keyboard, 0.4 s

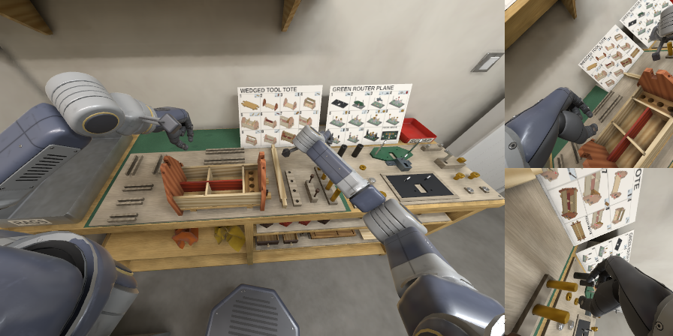R 308 493 517, 67 74 -4, 11 -5 99, 18, tips 15 24 124, 15 70 125, 7 44 75, -10 40 66, -21 39 59. L -184 310 369, 5 98 17, -28 18 -94, 5, tips 15 -32 124, 16 -62 126, 6 -43 74, -10 -41 66, -21 -39 60. Base. Head 9 49. Camera 623, 0 75 66, 100 0 0

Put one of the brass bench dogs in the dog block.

R> d1 f20
